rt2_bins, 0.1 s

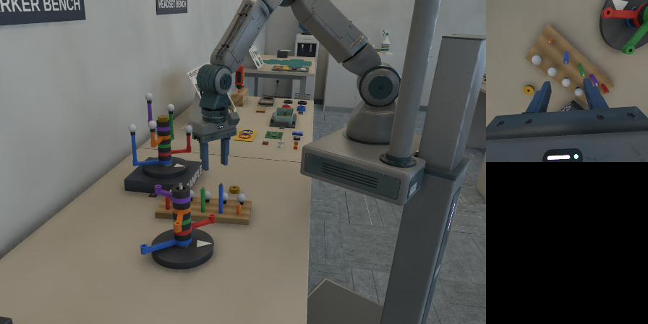R 317 417 159, -1 0 -100, 19 98 0, 53. Base. Camera -361 1142 563, 58 -72 -37, -77 -63 3

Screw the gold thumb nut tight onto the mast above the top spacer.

0 134 110 117 127 128 131 132 128 128 128
